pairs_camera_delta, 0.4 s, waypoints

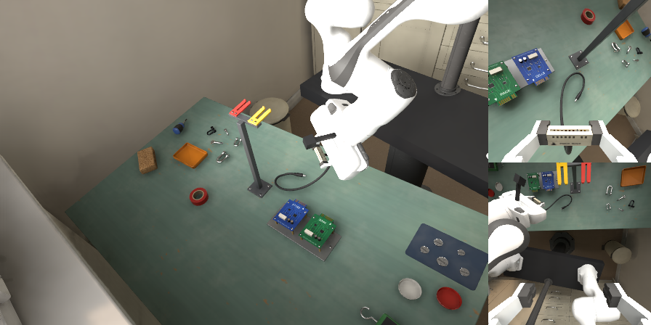R 100 -420 745, 21 73 65, -69 -37 63, 80. L 207 -21 851, -44 51 74, -31 -86 41, 45. Camera 837, -21 -64 -74

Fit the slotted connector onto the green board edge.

R: position x=+0 y=+0 z=+0 | L: position x=+34 y=+69 z=+21 rotation rx=-1.4 ry=+6.1 rz=-24.4 grip=-10
